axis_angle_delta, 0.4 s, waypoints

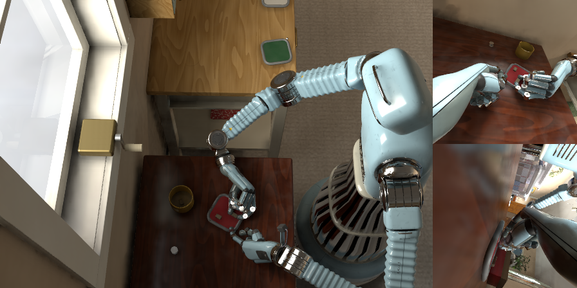R 496 149 783, 43 79 -43, -88 47 -2, 0, tips 17 72 127, 16 104 127, 7 67 80, -9 63 67, -21 61 58. L 436 208 809, -21 -79 -58, -88 -9 46, 0, tips 34 -119 85, 32 -167 126, 6 -63 69, -9 -58 63, -21 -58 57. Camera 495 673 2424, 4 -43 -90, -100 -4 -3

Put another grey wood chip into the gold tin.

right position: 0.5 0.0 1.5; rotation: -0.82 0.55 -0.15 0.3; thumb: -0.1 0.3 -0.1; index: 0.1 -0.5 -0.1; middle: 0.0 0.0 -0.3; ring: 0.0 0.0 0.0; little: 0.0 0.0 0.0
left position: 0.0 0.1 -0.3; rotation: 0.31 0.36 0.88 0.9; thumb: 0.0 0.0 0.0; index: -0.3 0.0 0.1; middle: 0.0 0.0 0.0; ring: 0.0 0.0 0.0; little: 0.1 0.0 0.0
